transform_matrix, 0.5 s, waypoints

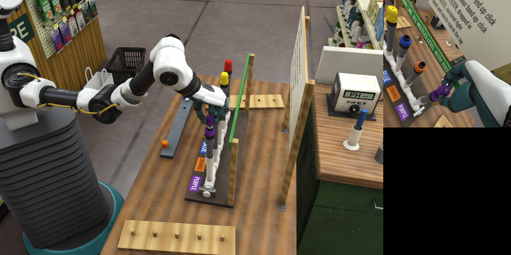R 474 -664 311, 1 0 -100, 98 -22 1, 19, tips 15 29 124, 24 64 125, 6 62 126, -10 42 56, -22 41 51. Base. Camera 89 -1279 906, 35 67 -65, 87 -49 -3
matrix: 0.218 0.976 0.009 0.474 0.976 -0.219 0.005 -0.664 0.007 0.008 -1.000 0.311; gripper: 0.019; thumb: 0.015 0.029 0.124; index: 0.024 0.064 0.125; middle: 0.006 0.062 0.126; ring: -0.010 0.042 0.056; little: -0.022 0.041 0.051
base: 0.000 0.000 0.000

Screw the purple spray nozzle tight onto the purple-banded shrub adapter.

matrix: 0.217 0.976 0.005 0.474 0.976 -0.217 0.001 -0.667 0.002 0.005 -1.000 0.308; gripper: 0.004; thumb: 0.016 0.042 0.121; index: 0.023 0.059 0.123; middle: 0.006 0.056 0.124; ring: -0.011 0.042 0.056; little: -0.021 0.041 0.052
